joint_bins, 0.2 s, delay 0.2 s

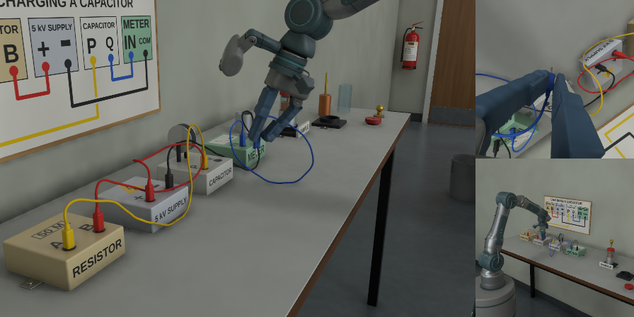R joints -20 16 101 18 44 41, 564 250 991, 24 31 -92, 48 79 39, 10. Torso joints 57. Base. Camera -41 943 1237, 66 -69 -31, -72 -69 1

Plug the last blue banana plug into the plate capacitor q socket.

127 133 122 110 119 117 0 128 128 128 128
